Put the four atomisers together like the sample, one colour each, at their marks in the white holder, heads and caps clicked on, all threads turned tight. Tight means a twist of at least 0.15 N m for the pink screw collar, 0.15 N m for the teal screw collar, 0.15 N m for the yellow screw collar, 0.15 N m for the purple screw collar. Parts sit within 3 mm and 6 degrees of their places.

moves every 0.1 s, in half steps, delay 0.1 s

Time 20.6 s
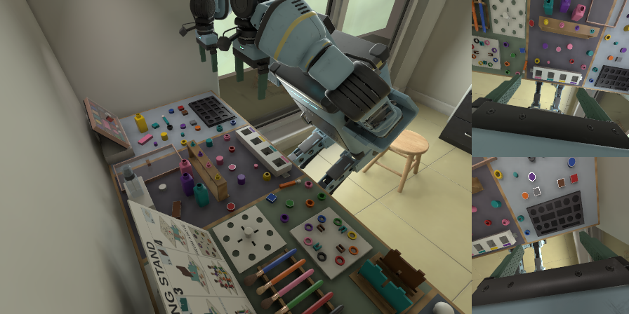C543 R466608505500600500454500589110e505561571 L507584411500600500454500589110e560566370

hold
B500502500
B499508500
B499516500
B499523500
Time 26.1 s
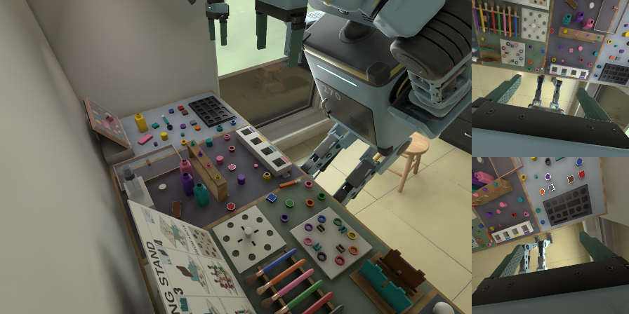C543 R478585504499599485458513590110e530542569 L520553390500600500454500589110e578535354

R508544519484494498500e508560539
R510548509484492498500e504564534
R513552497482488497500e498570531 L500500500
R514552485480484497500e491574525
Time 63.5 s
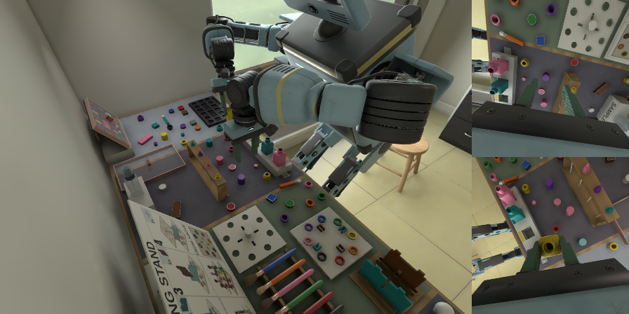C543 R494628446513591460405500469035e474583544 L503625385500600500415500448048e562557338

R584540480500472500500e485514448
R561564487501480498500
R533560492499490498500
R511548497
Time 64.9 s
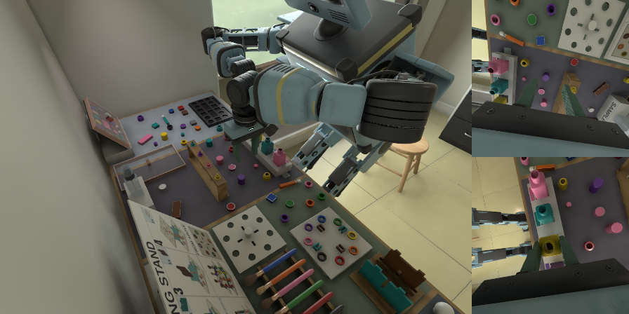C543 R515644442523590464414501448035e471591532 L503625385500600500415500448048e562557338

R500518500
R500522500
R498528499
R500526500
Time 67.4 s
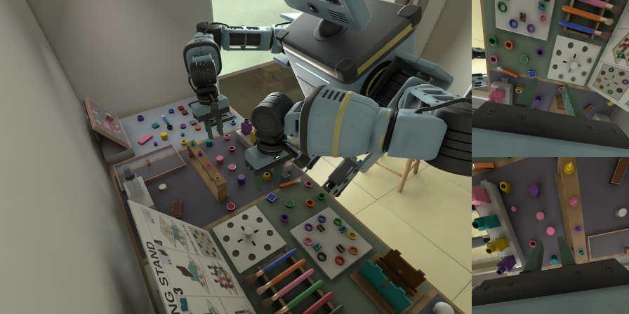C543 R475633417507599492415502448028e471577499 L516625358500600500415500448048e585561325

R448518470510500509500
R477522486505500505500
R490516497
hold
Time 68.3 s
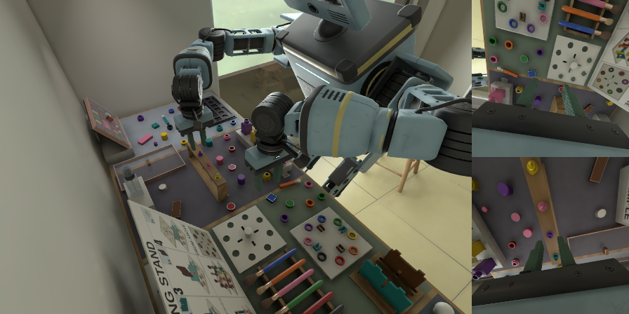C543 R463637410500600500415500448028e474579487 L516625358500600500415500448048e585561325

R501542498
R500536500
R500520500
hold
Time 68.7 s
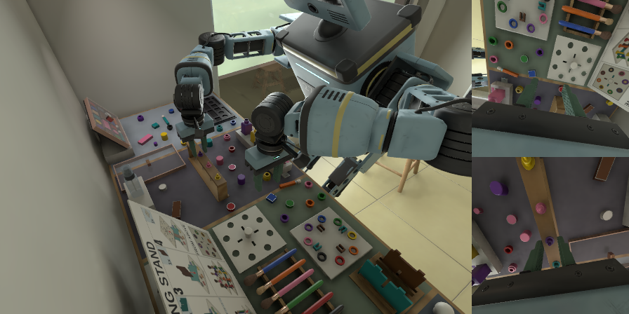C543 R463645410500600500415500448028e473583486 L516625358500600500415500448048e585561325

hold
R500500500500500500481
hold
hold
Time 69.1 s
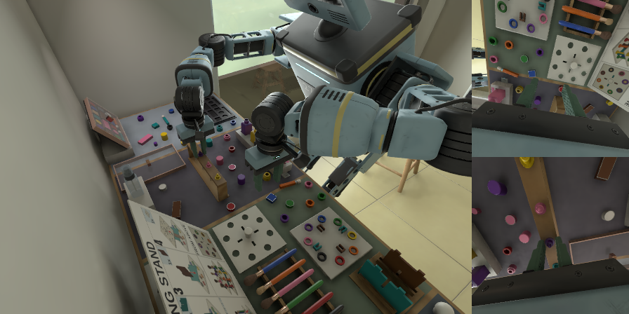C543 R463646410500600500415500448014e473584486 L516625358500600500415500448048e585561325

R498500499500500500497
hold
hold
R500480500e501482498
R500458500
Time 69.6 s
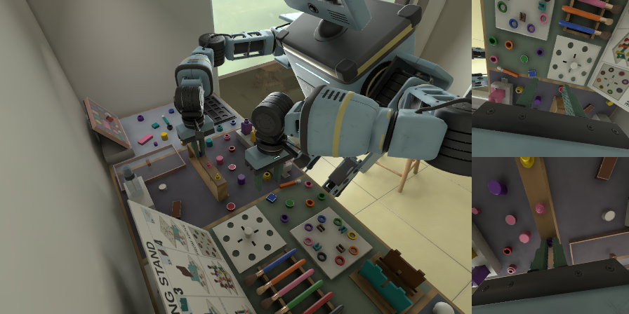C543 R463644410500600500415500448010e474583486 L516625358500600500415500448048e585561325

R500434500
R500418500
R502406501
R508408508e506450508
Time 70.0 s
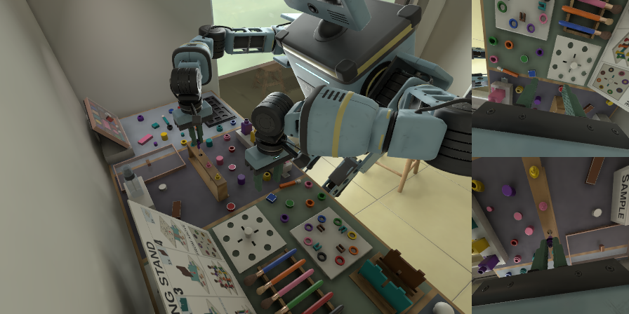C543 R463630410500600500415500448010e474577487 L516625358500600500415500448048e585561325

R527424532e498454532
R549444558e489466559
R566472579e485476581
R576488590
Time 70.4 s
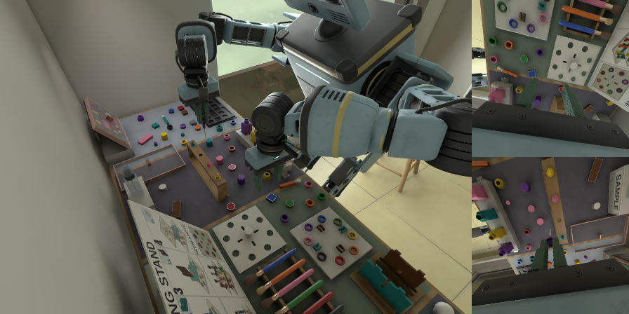C543 R471615419499600500415499448010e474567493 L516625358500600500415500448048e585561325

R579494593
R581496595
R581498595e500490579
R579502593e505490569
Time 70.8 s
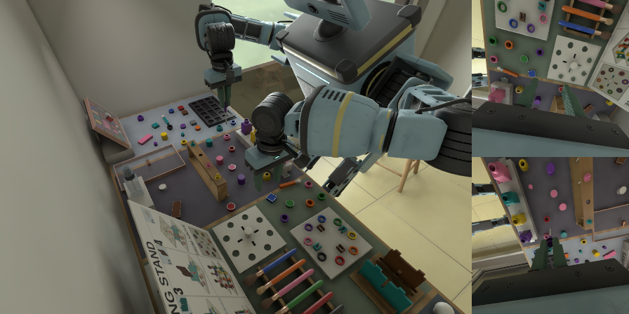C543 R490613441499600500415499448010e472564516 L516625358500600500415500448048e585561325

R574512588e504500563
R565524577e504506555
R543534550
R523538524
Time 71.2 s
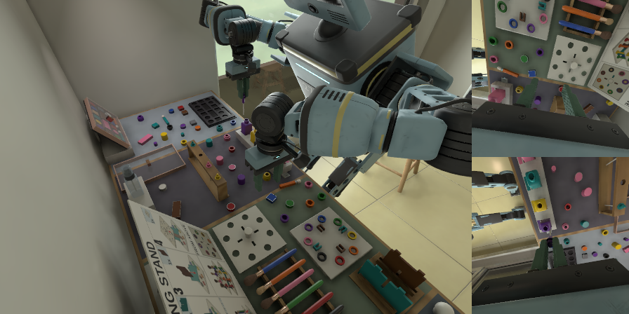C543 R503617456499600500415499448010e473564526 L516625358500600500415500448048e585561325

R508526508
hold
hold
hold
hold
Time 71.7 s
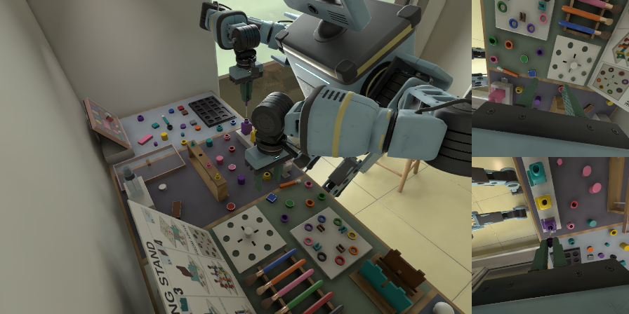C543 R505621458500600500415500448010e472567528 L516625358500600500415500448048e585561325

R500508500
R500516500499500502500
R500522500
R500528500
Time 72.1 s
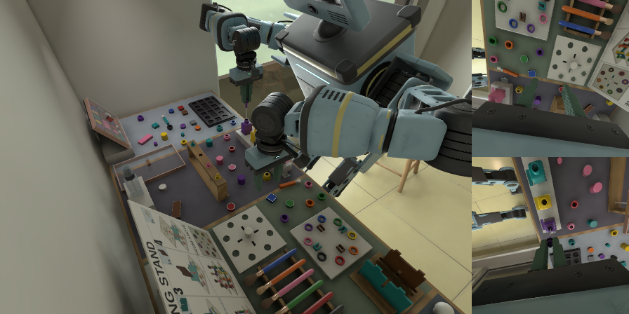C543 R505623458499600500415499448010e472568528 L516625358500600500415500448048e585562325

R500538500
R500544500
R500546500
R500546500e497518495
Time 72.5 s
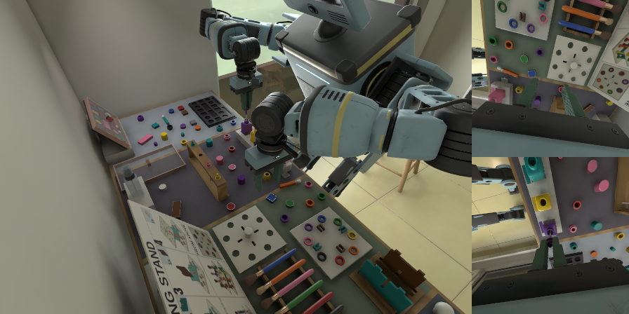C543 R505633458500600500415500448010e471574527 L516625358500600500415500448048e585561325

R500536500
R500526500
R500522500
R500522500
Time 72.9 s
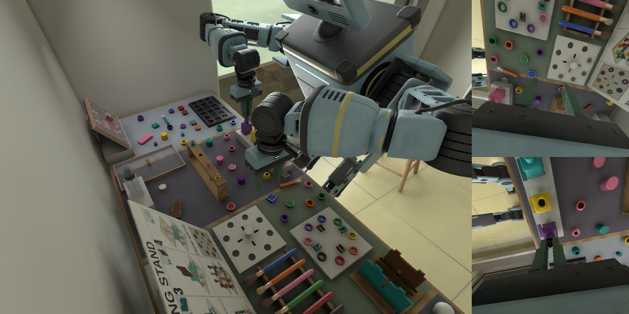C543 R505639458500600500415500448010e470576527 L516625358500600500415500448048e585562325

R498520499
R500518500
R500510500
hold
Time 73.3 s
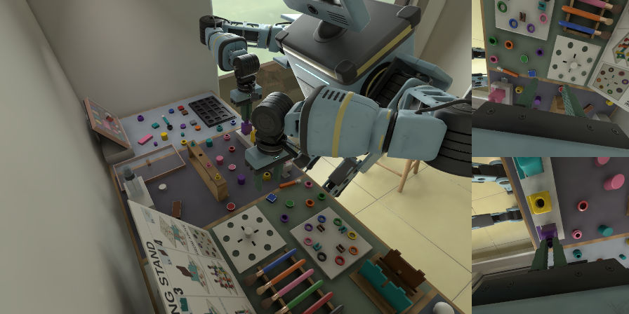C543 R505643458499600500415499448011e470579527 L516625358500600500415500448048e585562325

hold
R500504500500500500515 L520500495
R500502500 L544500489
R502490501 L575500480
R502474499 L595500477e595538475
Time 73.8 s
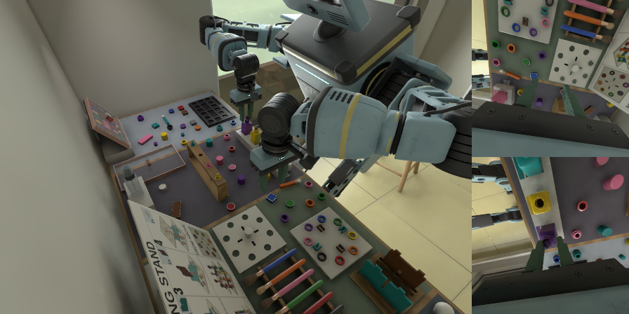C543 R504643458499600500415499448025e470579527 L521625357500600500415500448048e589563323

R500458494 L582498480e583536482
R494454482 L555500486e558520492
R484466452 L527502493
R474480419501500498503
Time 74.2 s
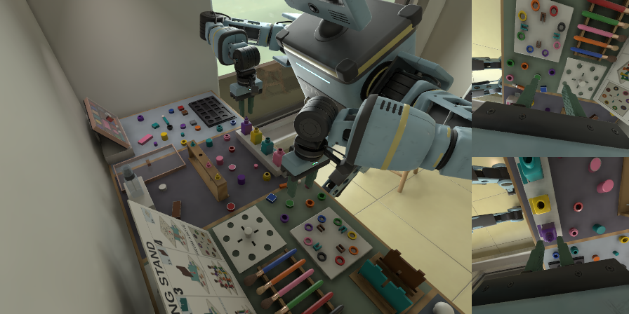C543 R504635456499600500415499448025e470574526 L537625353499600500415500448048e607569319

R468492394 L501500498
R464500385
R464504385e509504403
R464506383e515502403
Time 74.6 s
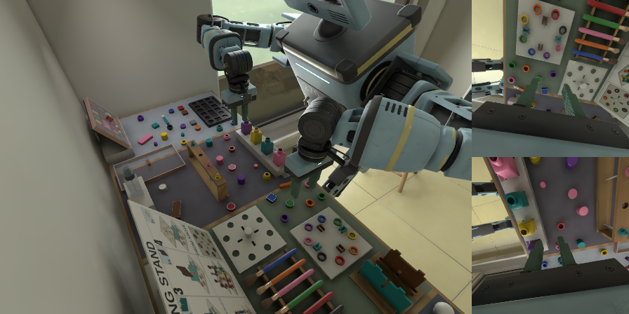C543 R497633435500600500415500448028e470574507 L539625353500600500415500448048e608569319

R463506381e524504401
R463506381
R462506383
R463508387
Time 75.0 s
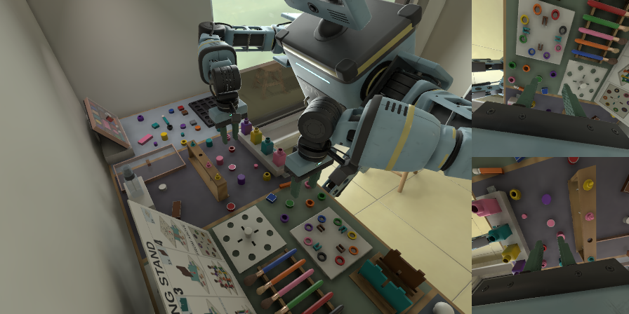C543 R489633410500600501415500448028e475575485 L538625353500600500415500448048e608569319

R465506396
R470510408
R478516434
R488522466
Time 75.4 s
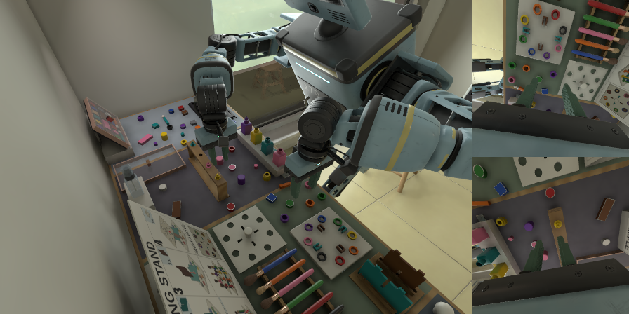C543 R482635387500600501415500448028e486579464 L539625353500600500415500448048e608569319

R493520488
L499500502
hold
hold
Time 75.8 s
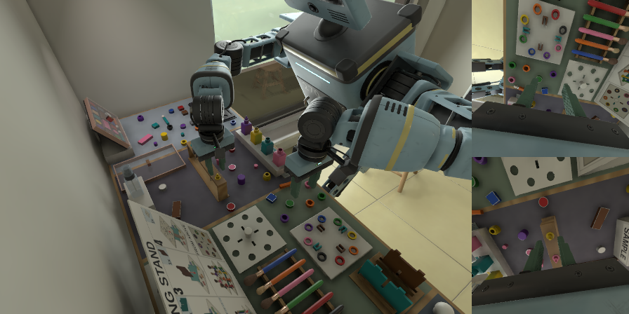C543 R480638383500600500415500448028e489582459 L538625353500600500415500448048e608569319

hold
R501514498
R501528498501500498500
R500534500
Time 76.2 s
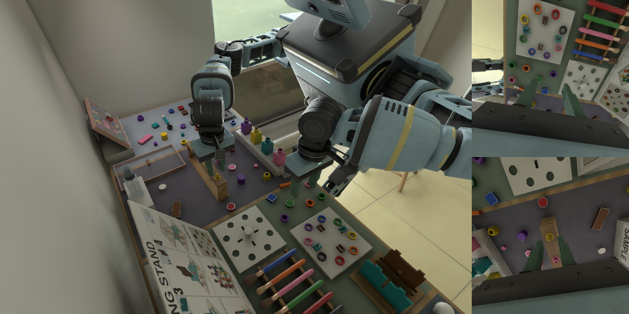C543 R480640383499600500415500448028e489582459 L539625353500600500415500448048e608569319

R500532500e501510498
R500520500
hold
hold
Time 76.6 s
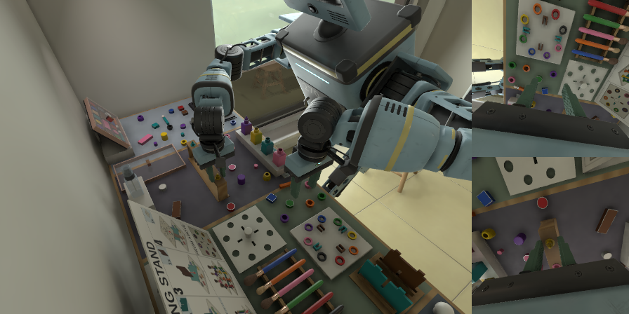C543 R480646383500600500415500448028e490585459 L538625353500600500415500448048e608569319

R500498500500500500480
hold
R500500500
hold
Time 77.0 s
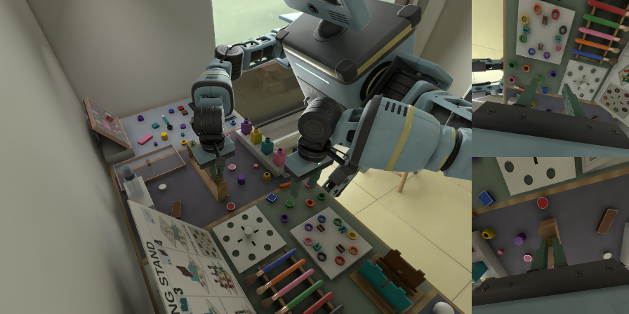C543 R480646383500600500415500448011e490585459 L538625353500600500415500448048e608569319

hold
R500500500500500500497
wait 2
R500478500
R500454500
R500430500
R499416502
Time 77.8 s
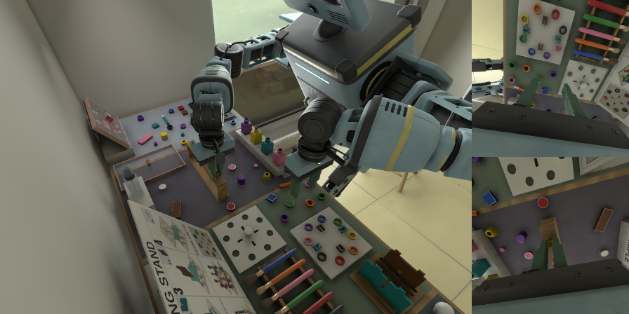C543 R480641382500600500415500448010e489582459 L538625353500600500415500448048e608569319

R501402502
R506404510e504446507
R522430535e480452536
R533460562e456468565
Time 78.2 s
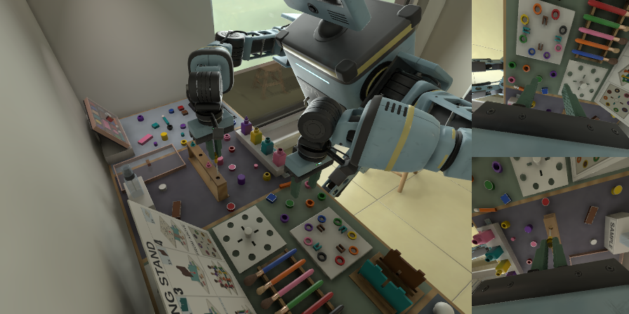C543 R481621384500600500415500448010e490572460 L538625353500600500415500448048e608569319

R543482581500500500500e448480580
R550494592e451486584
R558498602e456488588
R560500609e462492589
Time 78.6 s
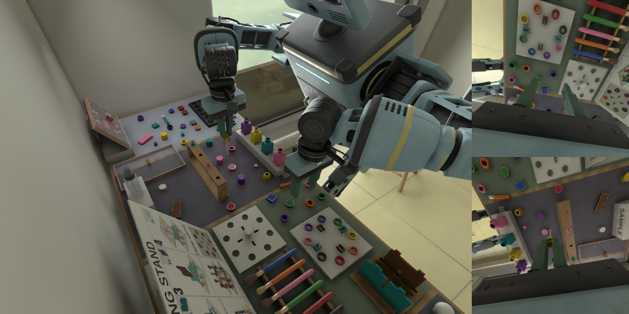C543 R490615400499600500415499448010e480567476 L538625353500600500415500448048e608569319

R563502614e469492589
R563502614e476492583
R563504614e484490576
R562508609e488496569
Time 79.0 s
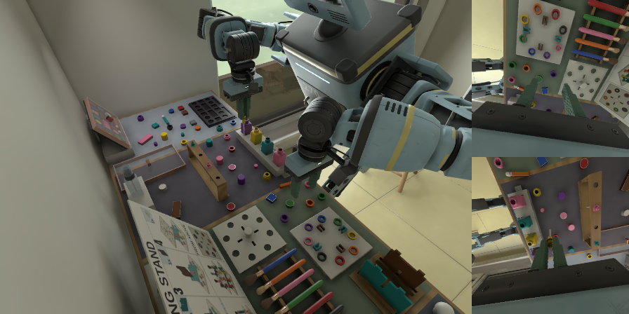C543 R503615423500600499415499448010e474564495 L538625353500600500415500448048e608569319

R551516590
R530530553
R513530522
R505518505
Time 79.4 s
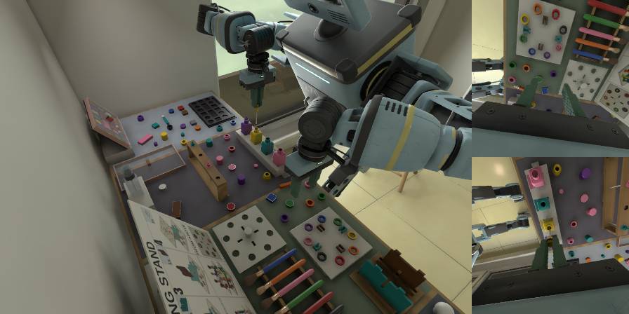C543 R514618442500600499415500448010e472565507 L539625353500600500415500448048e608569319

hold
hold
hold
hold
R499508498499500502500
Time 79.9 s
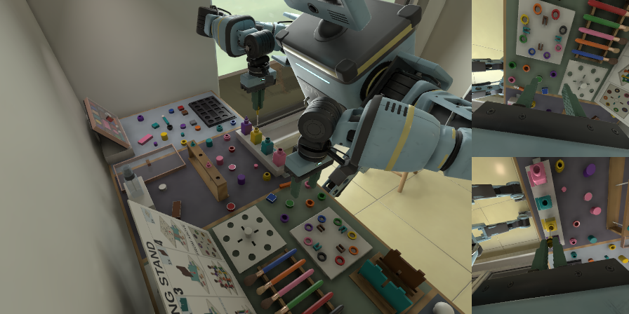C543 R514621443501600500415500448010e472566507 L539625353500600500415500448048e608569319

R497516497
R498524499
R500530500
R500538500
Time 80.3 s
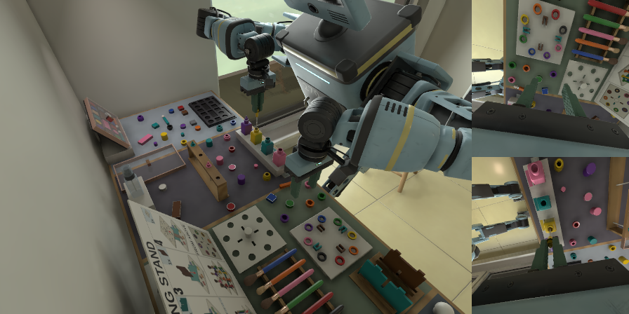C543 R514625442500600500415500448010e471569506 L539625353500600500415500448048e608569319

R498544499
R500546500
R500544500e497520495
R500536500e498514499
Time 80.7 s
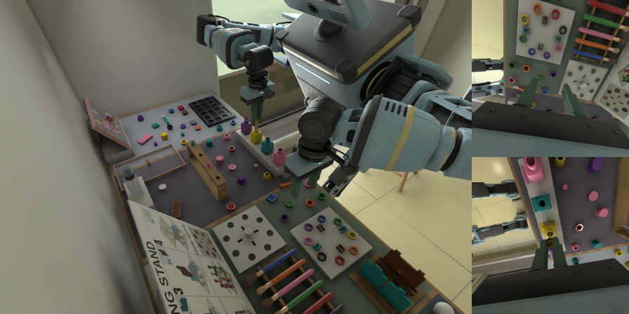C543 R514633442500600500415500448010e470573506 L538625353500600500415500448048e608569319

R500526500
R500522500
R500522500
R500522500499500502500
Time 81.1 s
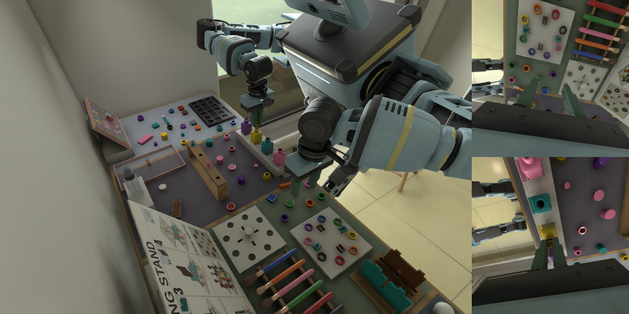C543 R514639442500600500415500448010e470576505 L539625353500600500415500448048e608569319

R500518500
R500510500
hold
hold
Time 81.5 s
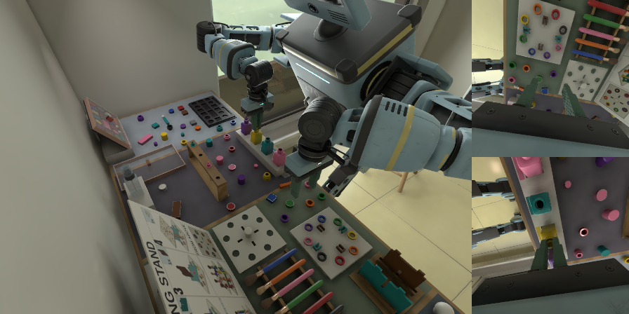C543 R514643442499600500415499448010e470578505 L539625353500600500415500448048e608569319

R500504500500500500515
hold
hold
hold
R500492500
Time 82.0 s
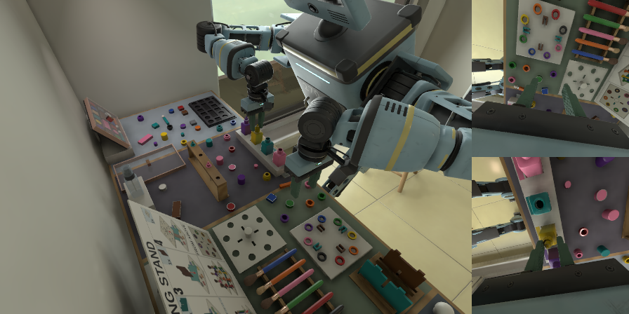C543 R514643442499600500415499448025e470578505 L539625353500600500415500448048e608569319

R500472500
R483454494
R454448486500500500503
R424462476e500484525
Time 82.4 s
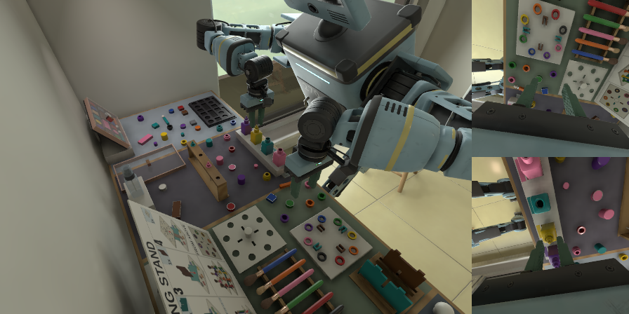C543 R513637442499600500415499448025e470576506 L539625353500600500415500448048e608569319

R397486467501500498500e497500518
R382502461e498510508
R376508459e499512498
R376508459e500512485
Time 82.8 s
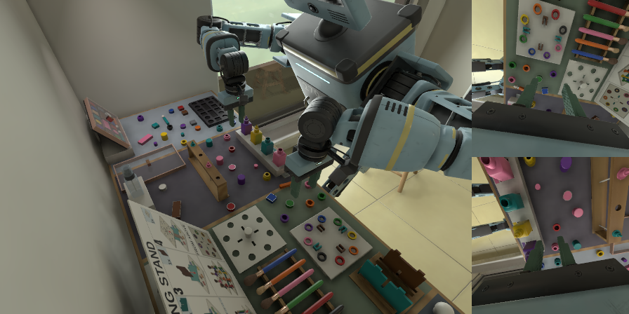C543 R492633435500600500415500448028e470575509 L538625353500600500415500448048e608569319

R380508460e501514473
R387512464e502512468
R397514467e504510462
R422516473
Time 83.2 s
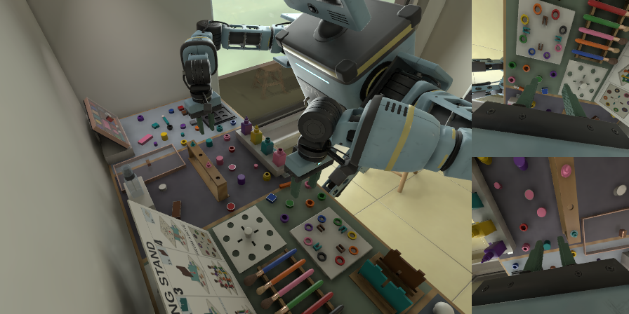C543 R466635427500600500415500448028e470577504 L539625353500600500415500448048e608569319

R457522485
R483518494
hold
R500502500500500500500
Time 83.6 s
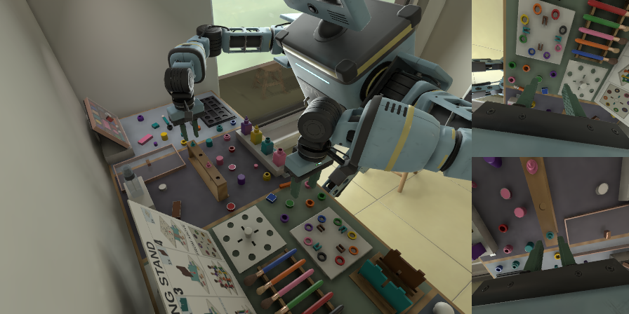C543 R455638424500600500415500448028e470580500 L538625353500600500415500448048e608569319

hold
hold
hold
R502514499
R502528499
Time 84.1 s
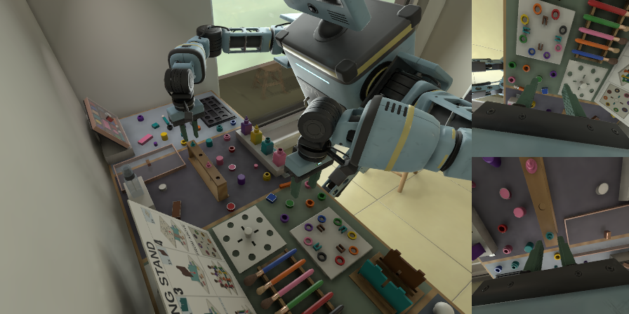C543 R455639424500600500415500448028e470580499 L538625353500600500415500448048e608569319

R502534499
R500532500
R500520500
hold
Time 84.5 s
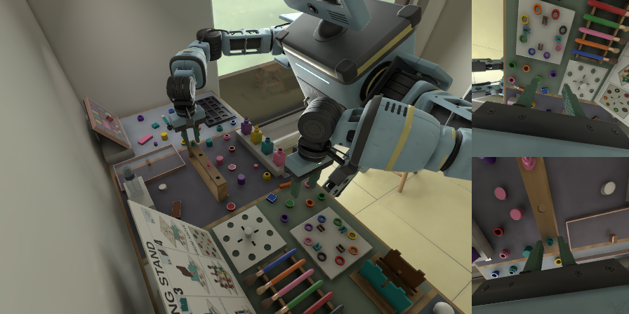C543 R455645424500600500415500448028e470584499 L538625353500600500415500448048e608569319

hold
R500498500500500500480
hold
hold
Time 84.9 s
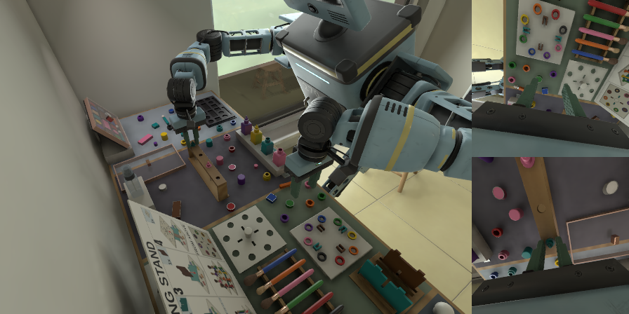C543 R455646424500600500415500448011e470584499 L539625353500600500415500448048e608569319

hold
hold
R500500500500500500497
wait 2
R500478500
R500454500
R500430500e503458503
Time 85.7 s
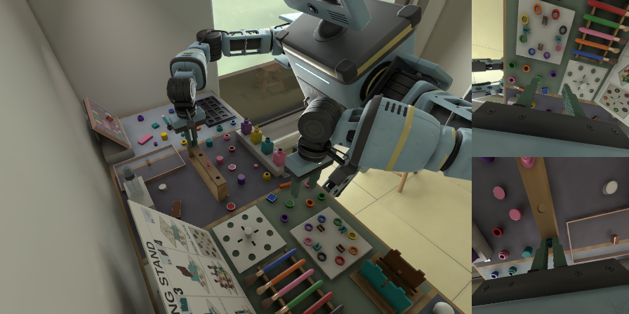C543 R455644424500600500415500448010e470583499 L538625353500600500415500448048e608569319

R500414500
R504402499
R514406502
R547426504
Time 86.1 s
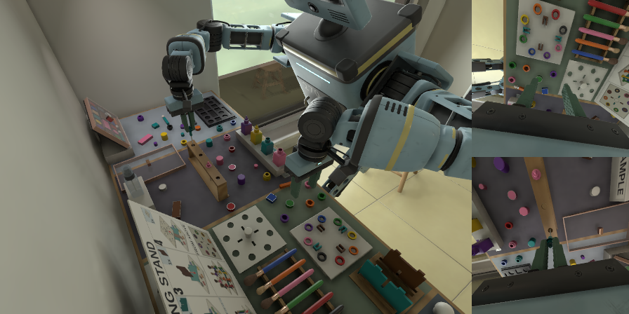C543 R455626424500600500415500448010e471574499 L539625353500600500415500448048e608569319

R583458505e504468516
R608482507e503476511
R624494508e502486507
R630500507e503490495
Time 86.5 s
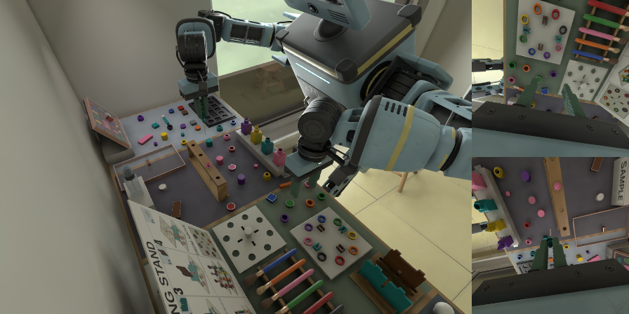C543 R471615424499600500415499448010e472567501 L538625353500600500415500448048e608569319

R630500507e506486485
R630500507e511480472
R630500507e513480464
R628506507e515484457
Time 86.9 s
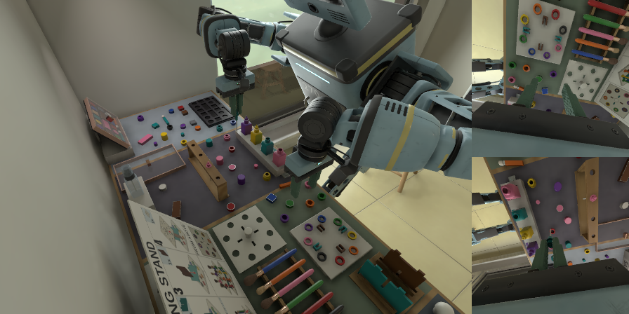C543 R499615426499600500415499448010e473564499 L538625353500600500415500448048e608569319

R614510505e519486449
R578524504e512500462
R539532502e504512478
R512524501e500510492
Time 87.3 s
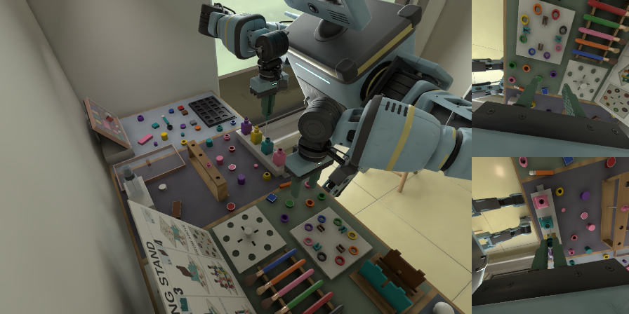C543 R522618427499600500415499448010e477561489 L539625353500600500415500448048e608569319

hold
hold
hold
hold
R496508499
